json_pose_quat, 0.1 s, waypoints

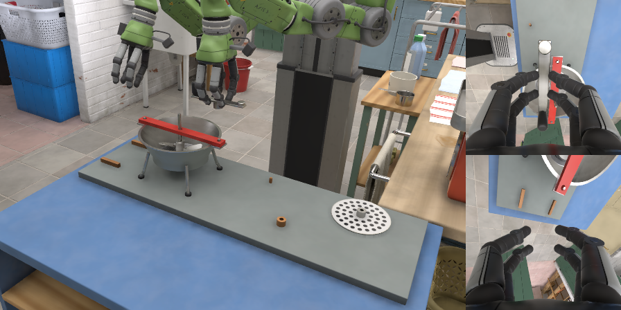R 511 -312 214, 38 -10 -92, 88 37 32, 38, tips 19 -27 146, 18 27 147, -18 26 146, -18 -26 147. L 520 -35 228, -1 4 -100, 100 -1 -1, 13, tips 19 15 146, 18 -14 146, -18 -14 146, -18 14 146. Base. Camera 1320 433 595, -77 -41 -48, -49 87 4
{"right": {"position": [0.511, -0.312, 0.214], "rotation": [0.188, 0.559, 0.805, 0.067], "gripper": 0.038, "thumb": [0.019, -0.027, 0.146], "index": [0.018, 0.027, 0.147], "middle": [-0.018, 0.026, 0.146], "ring": [-0.018, -0.026, 0.147]}, "left": {"position": [0.520, -0.035, 0.228], "rotation": [0.018, -0.712, -0.702, -0.013], "gripper": 0.013, "thumb": [0.019, 0.015, 0.146], "index": [0.018, -0.014, 0.146], "middle": [-0.018, -0.014, 0.146], "ring": [-0.018, 0.014, 0.146]}, "base": [0.000, 0.000, 0.000]}

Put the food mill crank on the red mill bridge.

{"right": {"rotation": [0.187, 0.562, 0.803, 0.066], "index": [0.018, 0.027, 0.146], "ring": [-0.018, -0.026, 0.146]}, "left": {"position": [0.537, -0.080, 0.230], "rotation": [0.035, -0.709, -0.704, -0.028], "gripper": 0.000, "thumb": [0.019, 0.006, 0.141], "index": [0.018, 0.000, 0.139], "middle": [-0.018, 0.001, 0.139], "ring": [-0.018, -0.001, 0.139]}, "base": [-0.001, 0.000, 0.000]}
